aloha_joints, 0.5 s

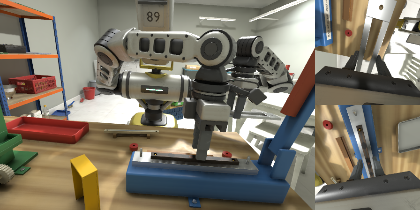R joints 124 -17 -115 49 -42 88 -32, 450 121 102, 0 1 -100, 100 0 0, 30. L joints 146 76 -105 132 -52 110 -29, 249 281 126, 0 0 -100, -100 -1 0, 49. Torso joints 220. Base. Camera 742 23 295, -95 -1 -32, -3 100 7
[2.549, 1.327, -1.831, 2.301, -0.914, 1.914, -0.502, 0.45, 2.169, -0.297, -2.013, 0.856, -0.734, 1.538, -0.565, 0.27, 0.220, 0.000, 0.000, 0.000]

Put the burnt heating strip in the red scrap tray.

[2.550, 1.325, -1.831, 2.300, -0.913, 1.915, -0.501, 0.36, 2.149, -0.288, -2.022, 0.897, -0.749, 1.496, -0.548, 0.27, 0.220, 0.000, 0.000, 0.000]
